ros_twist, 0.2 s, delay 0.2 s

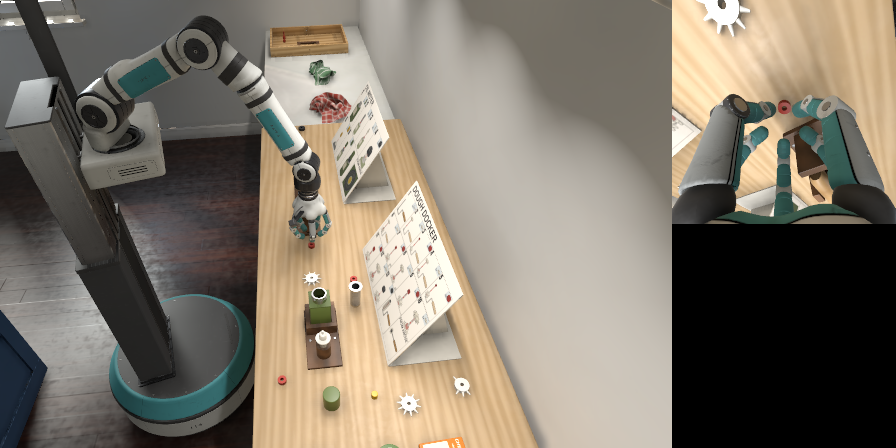R 541 -238 66, 0 1 -100, 16 99 1, 42, tips 0 -29 147, 28 -9 146, 17 24 147, -17 23 146, -27 -9 146. Base. Camera 271 -1272 1059, 24 70 -67, 94 -34 -2

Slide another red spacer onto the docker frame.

twist: {linear: {x: 0.000, y: 0.000, z: 0.000}, angular: {x: 0.00, y: 0.00, z: 0.00}}
gripper: {position: 0.042}
thumb: {thumb_x: 0.000, thumb_y: 0.000, thumb_z: 0.000}
index: {index_x: 0.000, index_y: 0.000, index_z: 0.000}
middle: {middle_x: 0.000, middle_y: 0.000, middle_z: 0.000}
ring: {ring_x: 0.000, ring_y: 0.000, ring_z: 0.000}
little: {little_x: 0.000, little_y: 0.000, little_z: 0.000}
cmd_vel: {linear: {x: 0.000, y: 0.000}, angular: {z: 0.00}}
